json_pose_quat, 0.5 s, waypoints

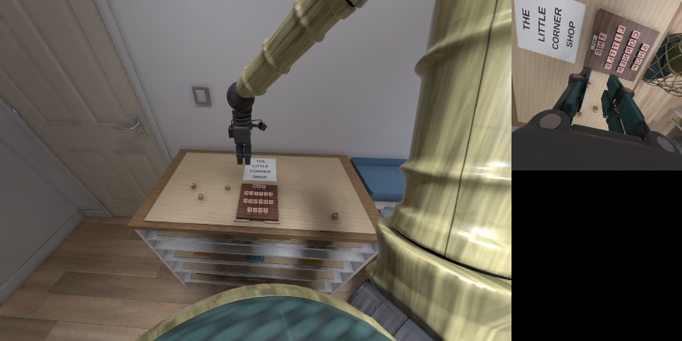R 650 -194 215, -1 0 -100, -90 43 1, 30. Head -22 41. Camera 128 -32 620, 70 -28 -66, -37 -93 0
{"arm": {"position": [0.650, -0.194, 0.215], "rotation": [0.004, 0.534, -0.845, -0.003], "gripper": 0.030}, "head": [-0.384, 0.718]}

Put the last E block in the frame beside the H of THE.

{"done": true}
